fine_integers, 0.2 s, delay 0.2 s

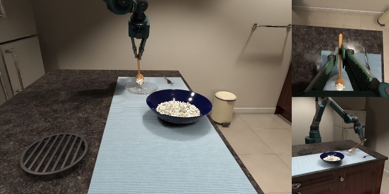R 928 -265 152, 31 34 -89, 74 -67 1, 11. Camera 96 -1080 394, 68 61 -41, 67 -74 2
92762,-26469,15249,-26373,-11707,-6433,1115

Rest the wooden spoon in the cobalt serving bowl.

89851,-29662,20345,-24227,-10825,-9986,0
